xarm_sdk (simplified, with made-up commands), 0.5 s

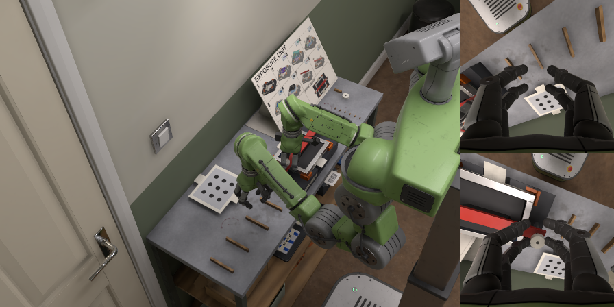R 437 -76 132, 0 0 -100, -34 94 0, 20, tips 18 -18 147, 18 18 147, -18 19 147, -18 -18 146. L 455 129 150, 0 -1 -100, 50 86 -1, 30, tips 19 23 146, 18 -23 146, -18 -23 147, -18 23 147. Base. Camera -134 942 1562, 41 -50 -76, -82 -56 -7
right.set_servo_cartesian([437.1, -76.2, 131.7, 179.7, 0.1, -160.1])
right.set_gripper_position(132)
right.move_thumb(18.3, -17.9, 146.5)
right.move_index(18.4, 17.7, 146.5)
right.move_middle(-18.4, 18.9, 146.9)
right.move_ring(-18.4, -18.5, 146.5)
left.set_servo_cartesian([455.2, 129.0, 150.0, -179.6, 0.2, 149.7])
left.set_gripper_position(204)
left.move_thumb(18.5, 23.0, 146.1)
left.move_index(18.4, -23.2, 146.4)
left.move_middle(-18.4, -23.2, 146.6)
left.move_ring(-18.4, 22.6, 146.6)
base.move(0.0, 0.0, 0.0)

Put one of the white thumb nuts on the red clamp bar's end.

right.set_servo_cartesian([438.2, -78.0, 129.7, 179.7, 0.0, -160.0])
right.set_gripper_position(131)
right.move_thumb(18.3, -18.2, 146.8)
right.move_index(18.4, 17.6, 146.7)
right.move_middle(-18.4, 7.8, 143.7)
right.move_ring(-18.4, -7.9, 142.9)
left.set_servo_cartesian([455.2, 128.9, 150.0, -179.7, 0.2, 149.7])
left.set_gripper_position(202)
left.move_thumb(18.5, 23.1, 146.1)
left.move_index(18.4, -22.9, 146.3)
left.move_middle(-18.4, -22.9, 146.5)
left.move_ring(-18.4, 21.8, 146.6)
base.move(-0.1, 0.0, 0.0)
